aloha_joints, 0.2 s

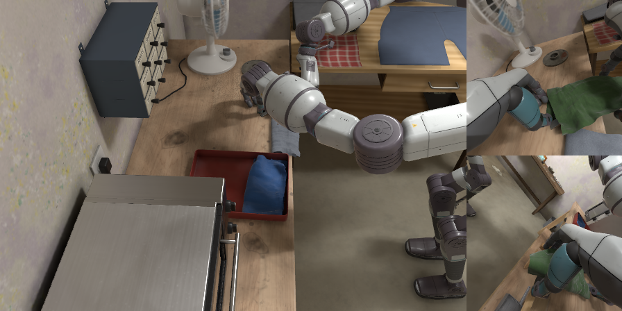R joints 83 60 -70 100 102 -56 -77, 684 -243 814, 25 3 -97, -17 99 -1, 96, tips 21 -1 153, 30 116 155, 6 116 154. L joints 101 11 -84 62 90 -51 -13, 852 -168 844, -13 -7 -99, -51 86 1, 30, tips 21 -33 153, 30 -83 155, 6 -83 155. Torso joints 437. Base. Camera 791 1004 1855, 9 -67 -74, -100 -9 -4
[1.763, 0.199, -1.458, 1.074, 1.579, -0.883, -0.220, 0.25, 0.021, -0.033, 0.153, 0.030, -0.083, 0.155, 0.006, -0.083, 0.155, 1.456, 1.041, -1.219, 1.749, 1.785, -0.985, -1.344, 0.81, 0.021, -0.001, 0.153, 0.030, 0.116, 0.155, 0.006, 0.116, 0.154, 0.437, 0.000, 0.000, 0.000]

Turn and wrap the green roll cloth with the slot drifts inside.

[1.766, 0.198, -1.458, 1.064, 1.577, -0.888, -0.229, 0.26, 0.022, -0.033, 0.153, 0.029, -0.083, 0.155, 0.006, -0.083, 0.155, 1.456, 1.041, -1.219, 1.749, 1.785, -0.985, -1.344, 0.81, 0.021, -0.001, 0.153, 0.030, 0.116, 0.155, 0.006, 0.116, 0.154, 0.437, 0.000, 0.000, 0.000]
